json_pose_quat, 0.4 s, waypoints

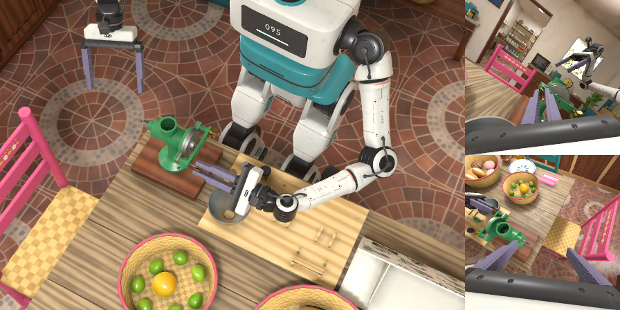R 477 -293 279, 43 25 -87, 44 -90 -5, 128. L 513 1 164, 10 -99 0, -71 -7 70, 14. Base. Camera 1127 524 1664, -41 -27 -87, -55 84 -1
{"right": {"position": [0.477, -0.293, 0.279], "rotation": [0.080, -0.943, -0.211, -0.244], "gripper": 0.128}, "left": {"position": [0.513, 0.001, 0.164], "rotation": [0.636, 0.664, -0.242, 0.309], "gripper": 0.014}, "base": [0.000, 0.000, 0.000]}

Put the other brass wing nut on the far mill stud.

{"right": {"position": [0.477, -0.292, 0.279]}, "left": {"position": [0.514, -0.001, 0.165], "rotation": [0.636, 0.664, -0.242, 0.308], "gripper": 0.000}}
